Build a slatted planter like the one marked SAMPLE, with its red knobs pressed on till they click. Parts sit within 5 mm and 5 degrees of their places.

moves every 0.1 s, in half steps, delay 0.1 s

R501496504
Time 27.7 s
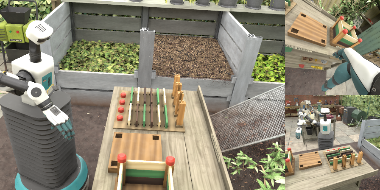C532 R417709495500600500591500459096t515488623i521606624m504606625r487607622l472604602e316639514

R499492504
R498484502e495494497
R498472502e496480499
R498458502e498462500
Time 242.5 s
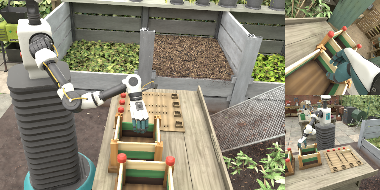C532 R512702501500600504537504407029t515525625i521568626m504569626r487569621l472571609e428685522

R528498612498456500500
R525498606500460498500
R523496592500466498500
R514496562500476498500
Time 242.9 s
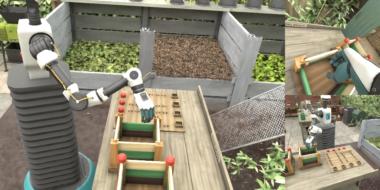C532 R518702523500600503561502421029t515525625i521568626m504569626r487569621l472571609e432692536

R506496531500488500500
hold
hold
hold
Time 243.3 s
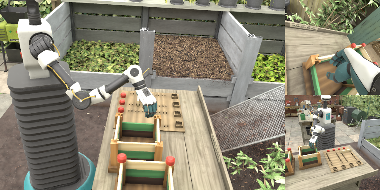C532 R520702531500600503569502428029t515525625i521568626m504569626r487569621l472571609e433694541

hold
hold
B498502504
B494508517
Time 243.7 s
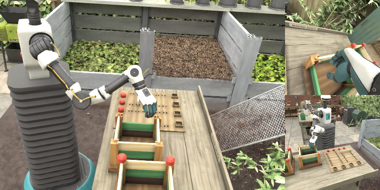C532 R520702531499600503569502428029t515525625i521568626m504569626r487569621l472571609e433694541

B487516534
B481523550
B476529562
B473532568
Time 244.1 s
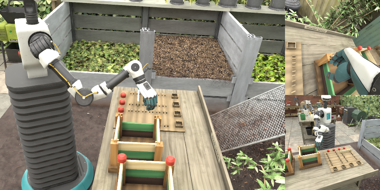C532 R520703553499600503577503436029t515525625i521568626m504569626r487569621l472571609e433694551

B473532568
B475529563
B480523552
B487516535
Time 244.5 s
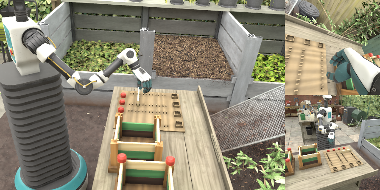C532 R513702593499600502587502451029t515525625i521568626m504569626r487569621l472571609e428694574

B494507517
hold
hold
hold
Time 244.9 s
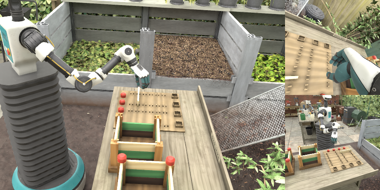C532 R511702601499600503590502455029t515525625i521568626m504569626r487569621l472571609e426694581

hold
hold
hold
hold
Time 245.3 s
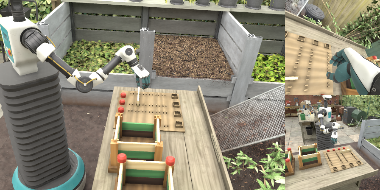C532 R511702601499600503590502455029t515525625i521568626m504569626r487569621l472571609e426694582

hold
hold
hold
R494514526500490500500
